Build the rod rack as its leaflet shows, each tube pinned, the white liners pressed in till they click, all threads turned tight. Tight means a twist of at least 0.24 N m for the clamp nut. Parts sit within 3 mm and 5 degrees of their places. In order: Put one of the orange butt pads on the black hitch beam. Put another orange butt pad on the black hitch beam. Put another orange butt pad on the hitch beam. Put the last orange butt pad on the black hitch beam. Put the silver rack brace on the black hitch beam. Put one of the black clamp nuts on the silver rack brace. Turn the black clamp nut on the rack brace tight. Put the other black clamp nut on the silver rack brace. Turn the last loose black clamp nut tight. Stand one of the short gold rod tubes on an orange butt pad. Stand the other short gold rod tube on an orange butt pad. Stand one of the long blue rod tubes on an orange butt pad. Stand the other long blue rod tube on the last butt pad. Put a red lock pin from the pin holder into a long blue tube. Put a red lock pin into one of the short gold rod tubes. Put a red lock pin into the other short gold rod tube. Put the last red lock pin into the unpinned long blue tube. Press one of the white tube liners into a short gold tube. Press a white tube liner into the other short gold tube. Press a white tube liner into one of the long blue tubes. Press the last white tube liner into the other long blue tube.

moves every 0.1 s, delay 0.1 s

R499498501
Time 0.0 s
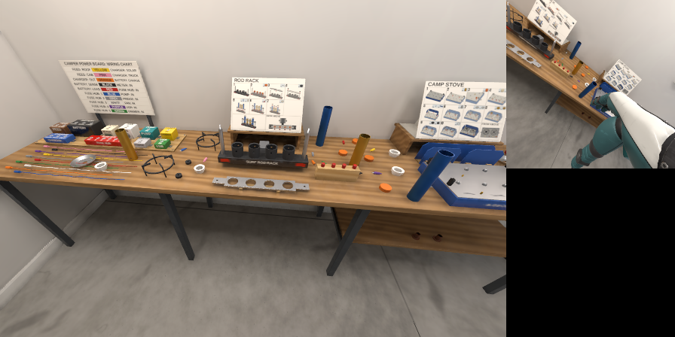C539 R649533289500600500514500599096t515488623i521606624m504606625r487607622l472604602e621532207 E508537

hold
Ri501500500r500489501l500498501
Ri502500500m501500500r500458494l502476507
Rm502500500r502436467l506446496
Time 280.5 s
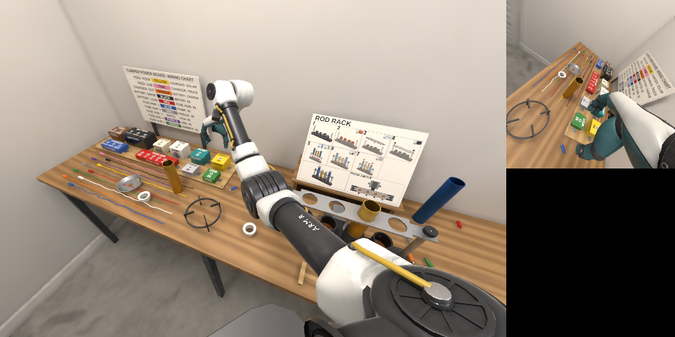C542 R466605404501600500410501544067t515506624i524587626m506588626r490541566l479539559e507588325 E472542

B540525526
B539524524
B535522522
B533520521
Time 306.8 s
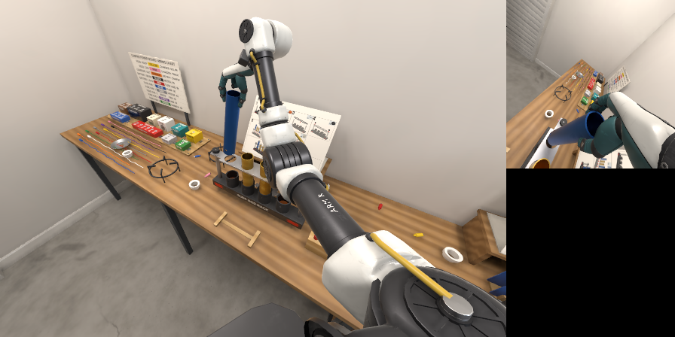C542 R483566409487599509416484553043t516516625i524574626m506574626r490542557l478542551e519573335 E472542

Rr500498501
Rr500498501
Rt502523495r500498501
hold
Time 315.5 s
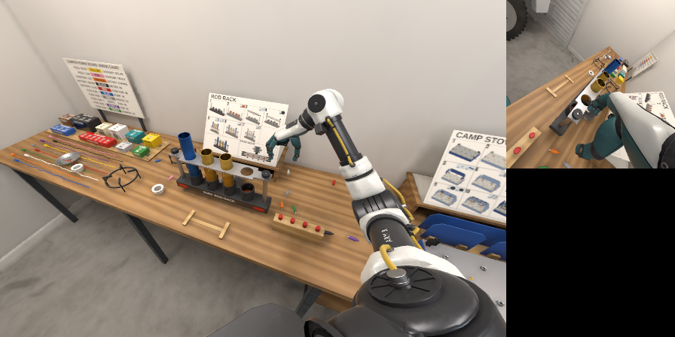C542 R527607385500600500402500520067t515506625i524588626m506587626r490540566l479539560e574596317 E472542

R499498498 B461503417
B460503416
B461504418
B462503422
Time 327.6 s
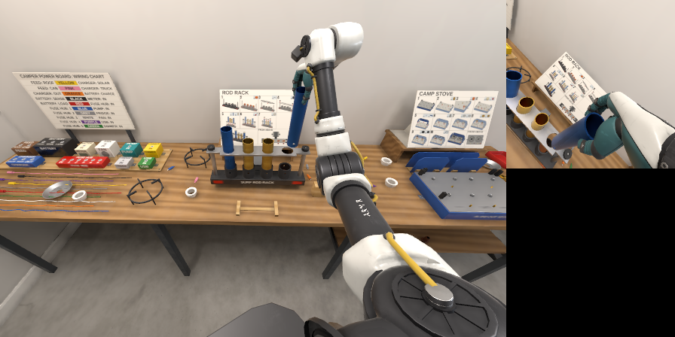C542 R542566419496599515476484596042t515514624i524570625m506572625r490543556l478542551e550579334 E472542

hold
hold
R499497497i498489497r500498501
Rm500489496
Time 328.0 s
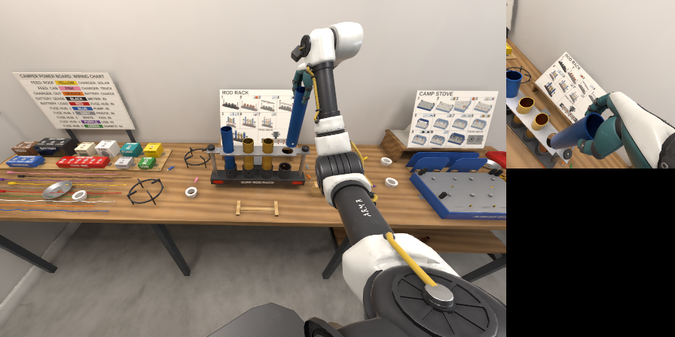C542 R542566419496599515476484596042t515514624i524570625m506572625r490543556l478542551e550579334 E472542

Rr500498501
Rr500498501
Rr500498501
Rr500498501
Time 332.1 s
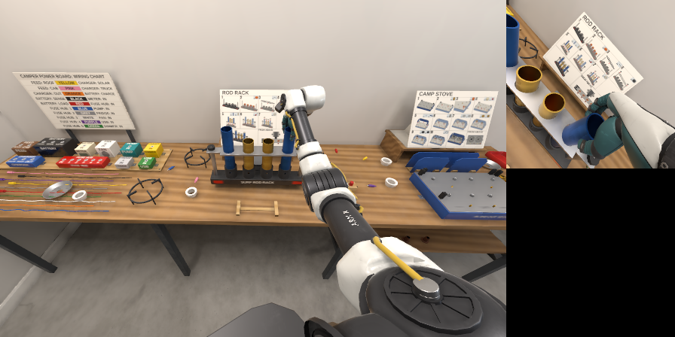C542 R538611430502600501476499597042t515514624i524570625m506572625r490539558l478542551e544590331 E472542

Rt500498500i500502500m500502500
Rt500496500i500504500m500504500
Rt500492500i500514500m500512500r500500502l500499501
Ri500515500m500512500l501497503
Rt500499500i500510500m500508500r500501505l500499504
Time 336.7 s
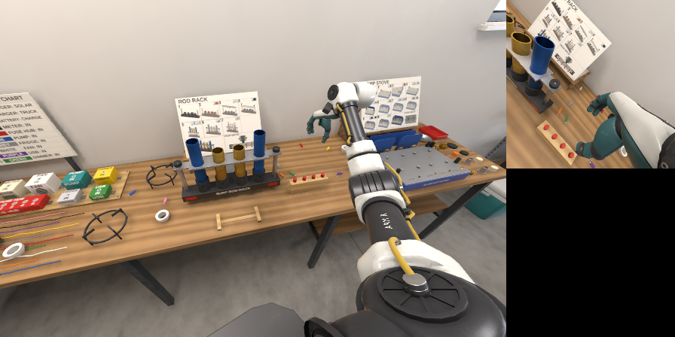C542 R565607420500600500453500588061t516509625i524584626m507585625r491540566l479539559e569586326 E472542

hold
hold
hold
R500498497
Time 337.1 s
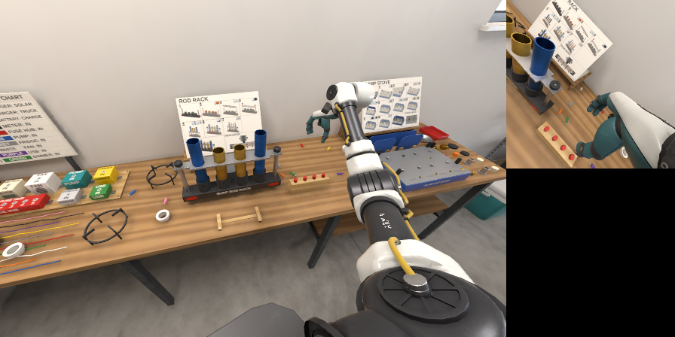C542 R565607420500600500453500588061t516509625i524584626m507585625r491540566l479539559e570586325 E472542

R499501498e499502501
R498508498e499508501
R499516498e500516501
R499524498e501523500
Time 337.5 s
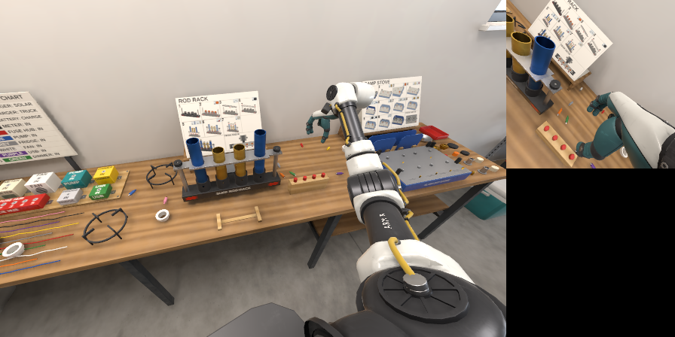C542 R565607420500600500453500588061t516509625i524584625m507585625r491540566l479539559e569587326 E472542

R500527498e501526500
R500526498e501525501
R500522498e501523501
R499519498e501522502
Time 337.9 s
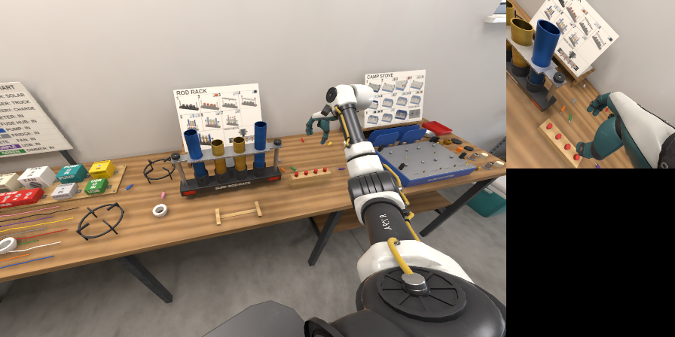C543 R565609420500600500453500588061t516509625i524584626m507585625r491540566l479539559e570587324 E472542

R499519498e501522502
R499520498e501523502
R500520498500500500500e502523502
R500519498e502523502
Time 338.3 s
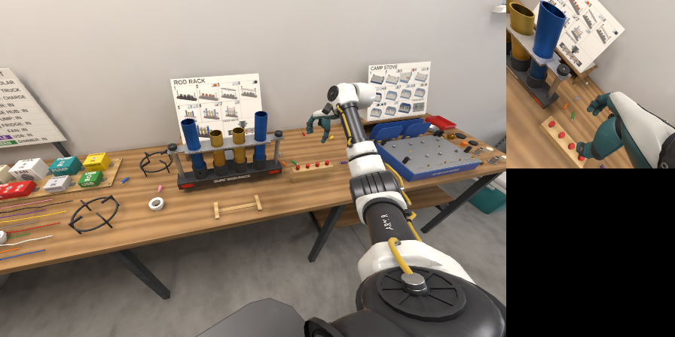C543 R566609418500600500453500588061t516509625i524584625m507585625r491540566l479539559e572587323 E472542

R500514498e502521503
R499506498e502513502
hold
hold
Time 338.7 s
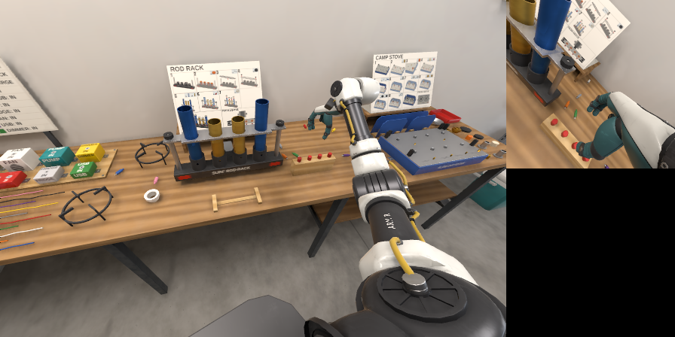C544 R567606416500600500453500588061t516509625i524584626m507585625r491540566l479539559e574587322 E472542

hold
hold
hold
R499517499t499508500i500492500m500492500
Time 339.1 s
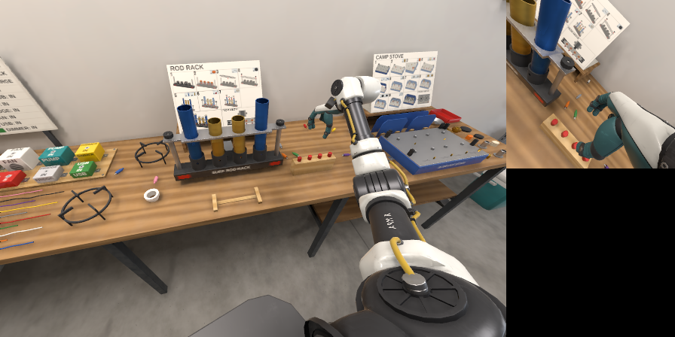C544 R567606416500600500453500588061t516509625i524584625m507585625r491540566l479539559e574586322 E472542

R499535500t499511500i500488500m500488500
R498548499t500511500i500488500m500488500
R499545500t500502500i499499500m500498500
R499529499t501509498i499496499m500496498r500500498l500500499
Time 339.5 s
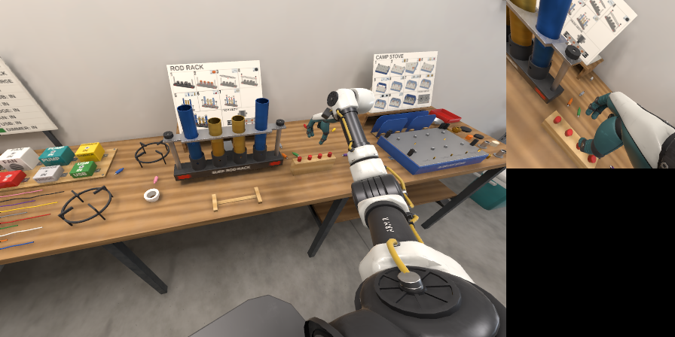C544 R567614417500600500453500588044t515517625i524576626m507576626r491540566l479539559e574590320 E472542

Rt500501500i500498500m500498500r499500500l500500501
Rt501509499i500493499m500493499r500500499l500500499
Rt500498500i500501500m500501500r500500501l500500501
Rt500499500i500501500m500501500
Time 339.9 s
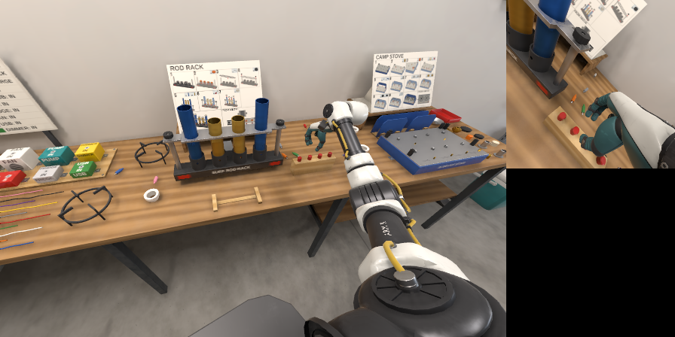C544 R567625417500600500453500588033t515523624i524570625m507571625r490540565l479539559e573593318 E472542

R499509498
R498528498
R498540497500499500500
R499537498
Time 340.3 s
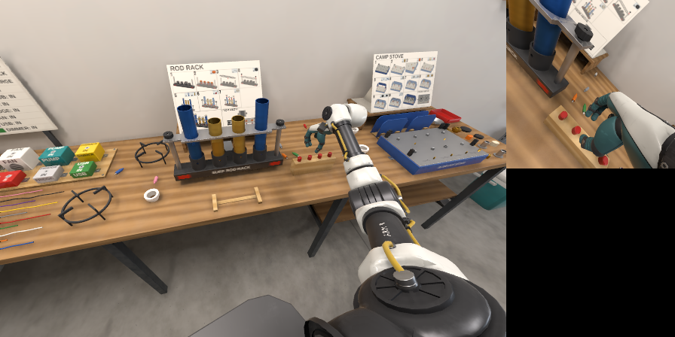C544 R567629417500600500453500588035t515522624i524572625m507572625r490540566l479539560e573594318 E472542

R499523498
R499510498
hold
hold
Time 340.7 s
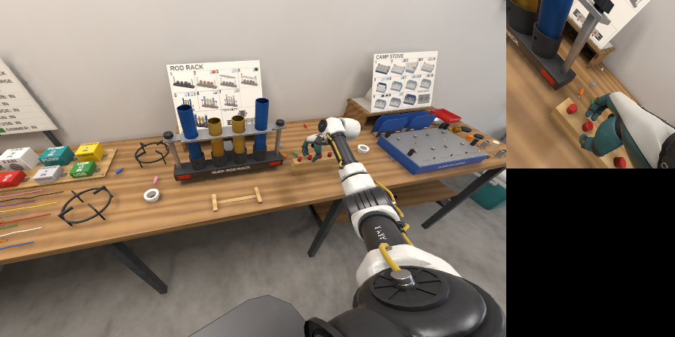C544 R566640416500600500452500588035t515522624i524572625m507572625r490540566l479539560e571597317 E472542

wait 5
Rt500504500i500496500m500496500
hold
Rt500504500i500496500m500496500
Rt500504500i500496500m500496500
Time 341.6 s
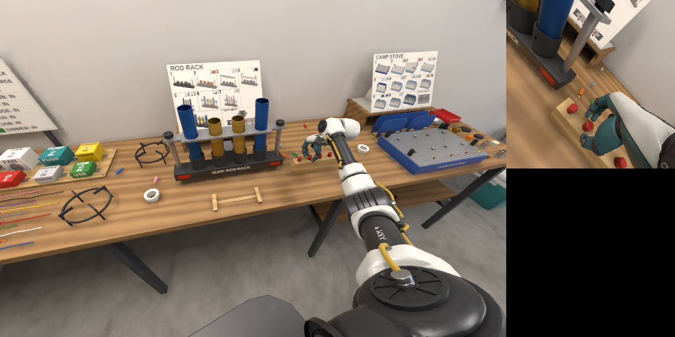C544 R566640417500600500452500588029t515525624i524569625m507569625r490540566l479539560e571597317 E472542

Ri500496500m500496500
Rt499503500i500496500m500496500
Rt499503500i500495500m500495500
Rt500503500i500495500m500495500
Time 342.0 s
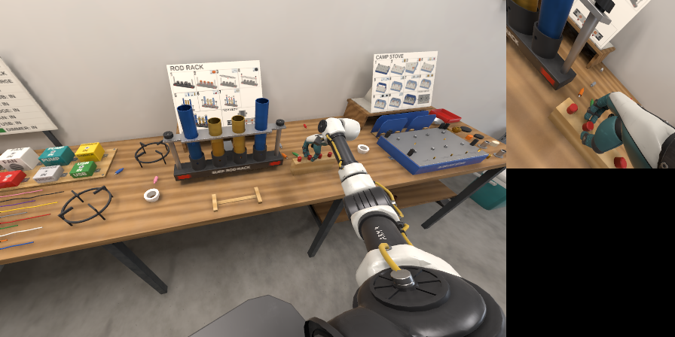C544 R566640417500600500452500588021t515528624i524564625m507564625r490540566l479539560e571597317 E472542

Rt500503500i500495500m500495500
Rt500504500i500495500m500495500
Rt500501500i500495500m499500500
Rt500499500i500495500m500501500
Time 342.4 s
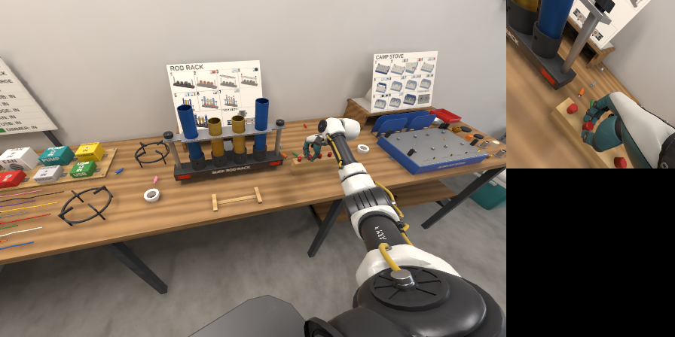C544 R566640417500600500452500588014t515531624i524559625m507560625r490540566l479539560e571597317 E472542

Rt500504499i500499499m500497499
Rt501510497i499497498m500494498r500501498l500500498
Rt501513496i499497498m500493497r500500497l501500497
Rt501512497m499494498
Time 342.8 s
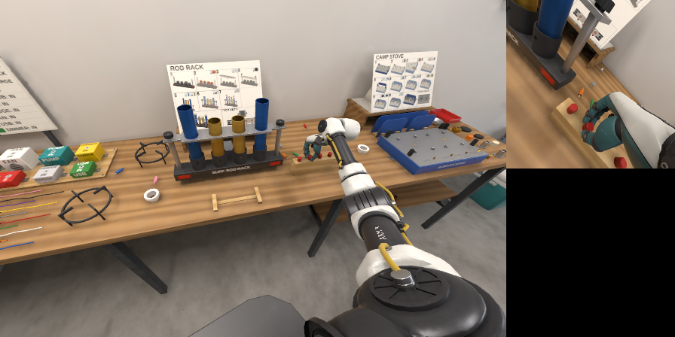C544 R566640417500600500452500588011t515532624i524556625m507559625r490540566l479539560e571597317 E472542

R499488499r500500497l501501497
R499472499r500500497
R500457499i499496499m500493497l500500498
R500451497r500500497l500500498
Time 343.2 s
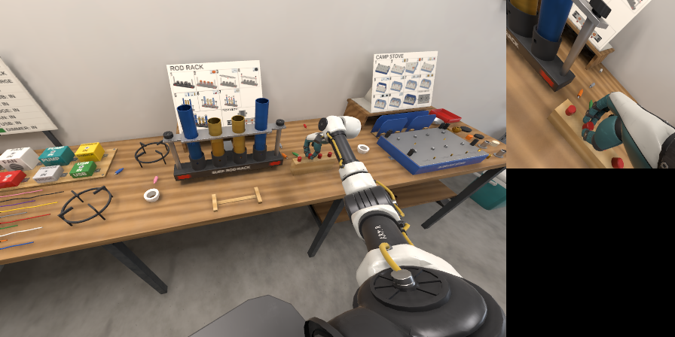C544 R566636417500600500452500588009t515534624i524556625m506559626r490540562l479540556e572596317 E472542

R498452497501499499500
R496456495503496497500r500501497l500501498
R493464493505492493500
R490475491507489490500
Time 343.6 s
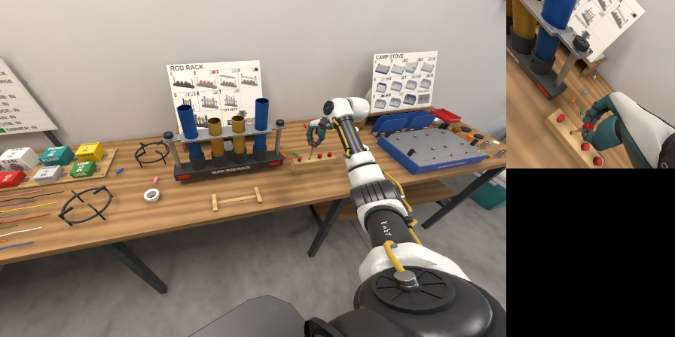C544 R566621417501600501452500587009t515533624i524556625m506559626r491540559l479540554e574592319 E472542

R487485489509487488500r499501498l500501498
R486490488510486488500
R485492487510485488500
R485494487509485488500
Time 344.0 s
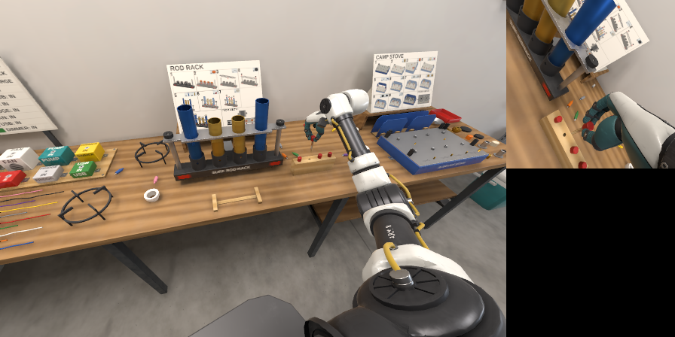C544 R562612414515598514437498578009t515533624i524556625m506559626r490541556l478541551e578594315 E472542

R485495487510485488500t500510497r500502500
R484495487510486488500
R484496487510486487500
R484497487510485487500
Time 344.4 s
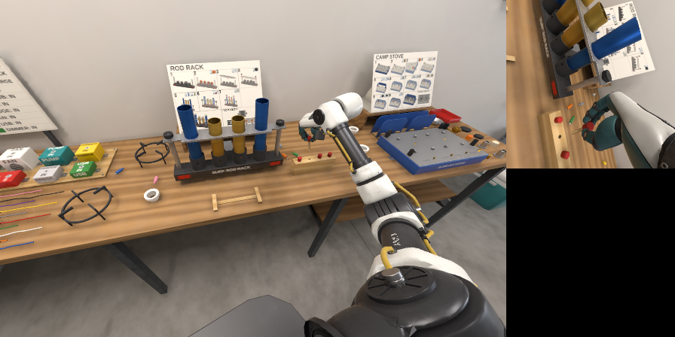C544 R557610410526591531423501564009t515533624i524556625m506559626r490543556l478541551e582597310 E472542

R485498486510485488500
R485498486509485488500
R485498486509486488500
R485499487510486487500
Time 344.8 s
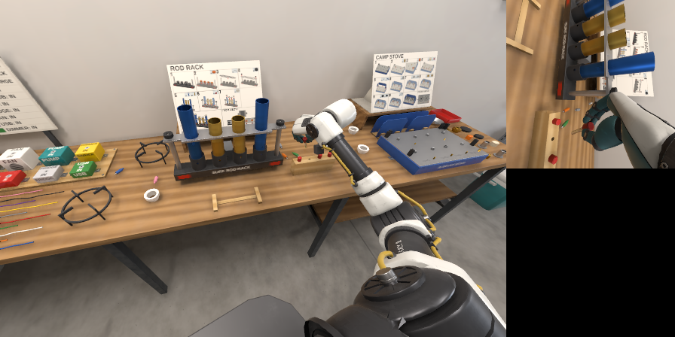C544 R552610406532582546414506550009t515533624i524556625m506559626r490543556l478541551e586599306 E472542

R485499487510486487500
R485500487510485488500
R485500487510485488500
R486500487510485488500
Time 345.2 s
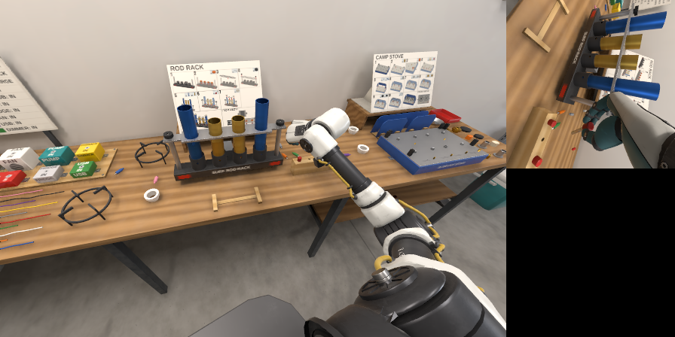C544 R546609402535568565407517532009t515533624i524556625m506559626r490543556l478541551e588602301 E472542

R486500487510486488500
R486501488509486488500
R486502488509486487500
R486502488510485487500
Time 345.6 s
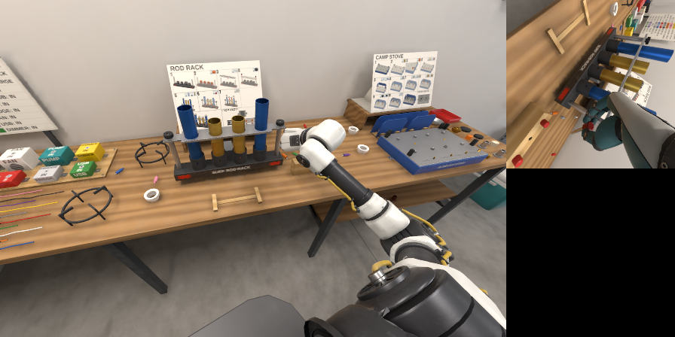C544 R541609398531552579406529517009t515533624i524556625m506559626r490543556l478541551e590604297 E472542

R486502488510485488500
R486503488510485488500
R486504488510486488500
R486504488510486487500
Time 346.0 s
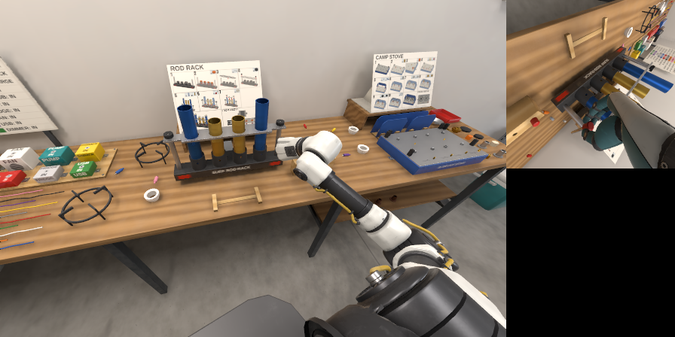C544 R535610394521537591410544503009t515533624i524556625m506559626r490543556l478541551e591607292 E472542

R487505489510486487500t499509497i499497499m500492496
R488506490510486487500
R488507490510485488500
R488508490510485488500
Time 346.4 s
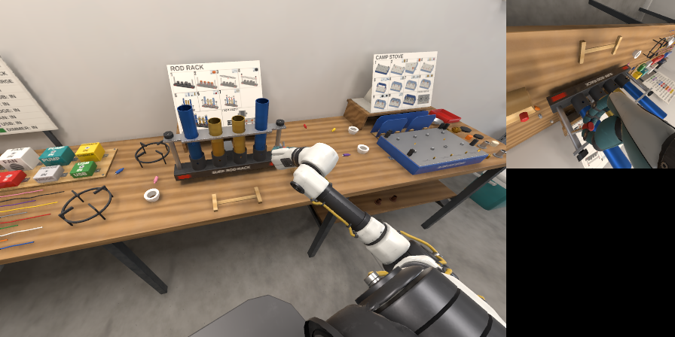C544 R531612390510523597418557495010t515533624i524556625m506559626r490543556l478541551e590611287 E472542

R489509491510485487500
R490510492510486487500
R492512493510486487500t500511497
R494514494509486488500
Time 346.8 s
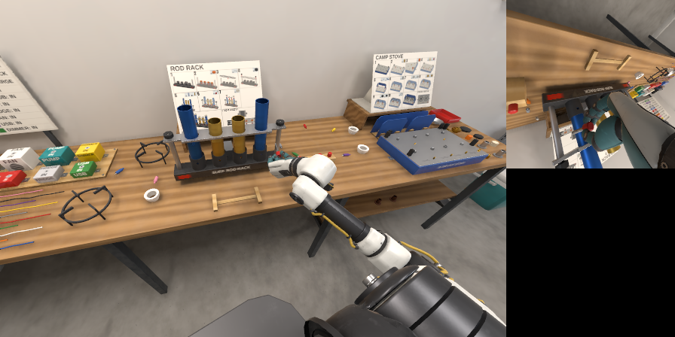C544 R526616387491508599432572488010t515533624i524556625m507559625r490543556l478541551e590613282 E472542

R497512496508488490500t500512496m499492496
R498506498
Rm499491496
Ri499496498
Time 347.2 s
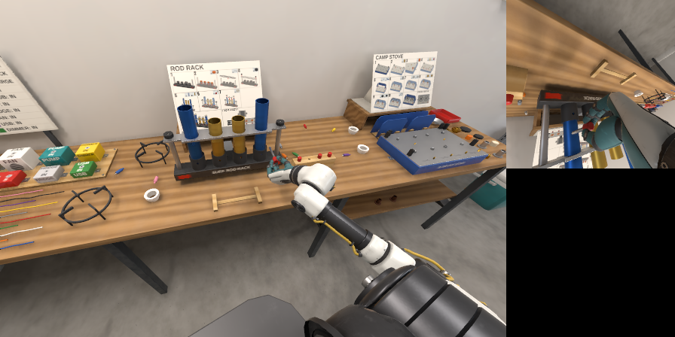C544 R524620385477500597444582487009t515533624i524556625m506559625r490543556l478541551e591613279 E472542

Rt500512496
R499498500
hold
Rm500492496r500498500
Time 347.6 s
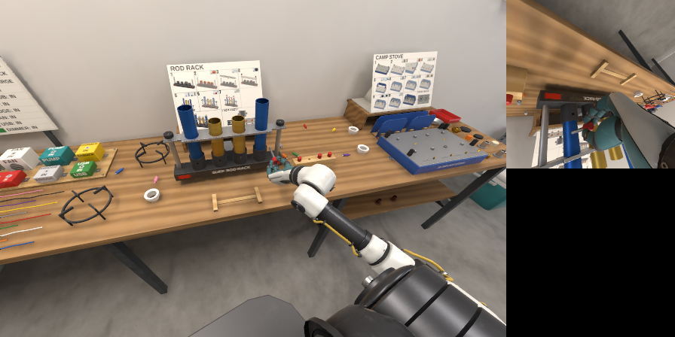C544 R524620385477500597444582487009t515533624i523556625m506559625r490543556l478541551e591614279 E472542

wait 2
Rr500498501
hold
Rm500493497
hold
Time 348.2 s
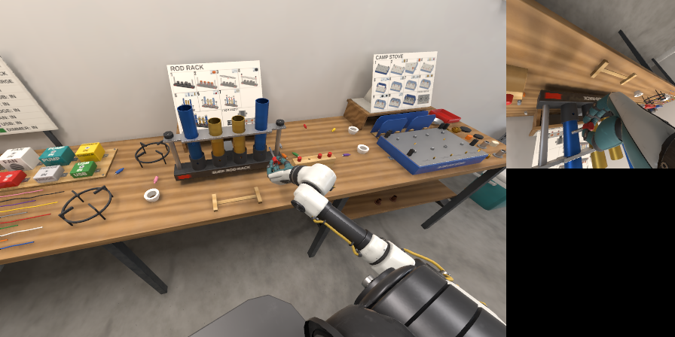C544 R524620385477500597444582487009t515533624i523556625m506559625r490540557l478541551e591613279 E472542

hold
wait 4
R498499500
hold
hold
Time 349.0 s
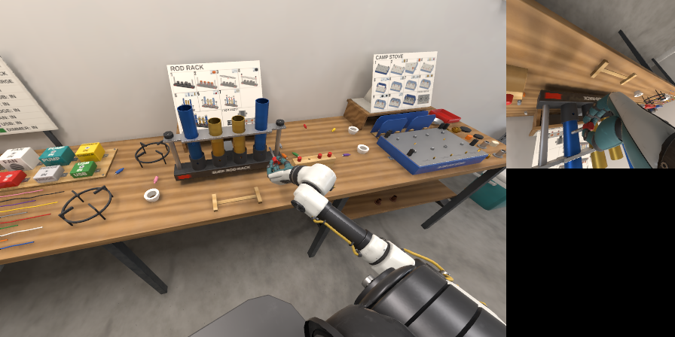C544 R524620385477500597444582487009t515534624i523556625m506559625r490540557l478541551e591614279 E472542

R499499500
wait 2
R495511500500499500500
R490524501
R487534501499499499500
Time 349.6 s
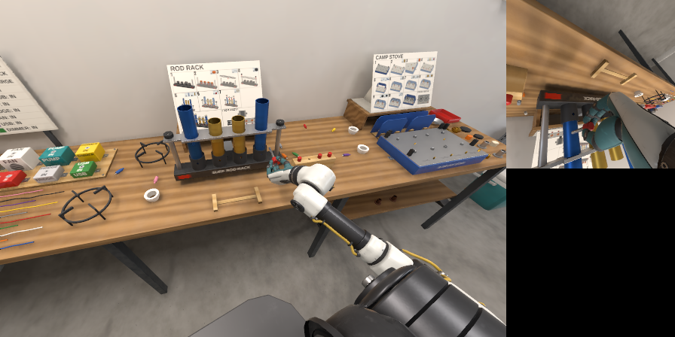C544 R523621386477500597444582487009t515534624i523556625m506559625r490540557l478541551e590615279 E472542

R487532502499499499500
R489522507
R492511511
R496502509
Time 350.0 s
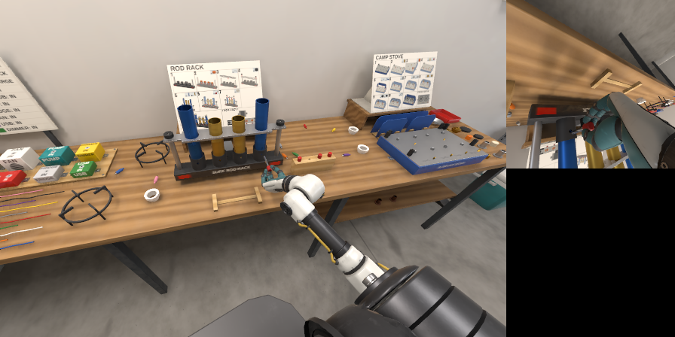C544 R519634387475501597445582485009t515534624i523556625m506559625r490540557l478541551e577625275 E472542

hold
R499499500
R499498499
hold
